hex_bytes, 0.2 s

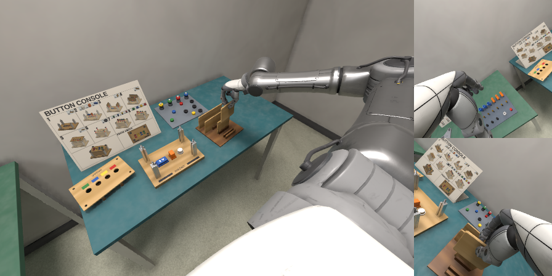R 99 492 666, -4 100 4, -77 -6 64, 1, tips 17 42 133, 23 60 134, 5 59 132, -11 44 72. L -610 132 -159, 0 100 0, 62 0 -79, 104, tips 9 10 133, 25 -112 135, 7 -113 135, -11 -113 131. Base. Head -38 47. Camera 1513, 0 73 68, 100 0 0

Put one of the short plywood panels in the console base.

A718F674A8078225E8FF88008008008008008008008008008008008007FA7FD803800800800000800800800800800800800800800800800800800800800800800
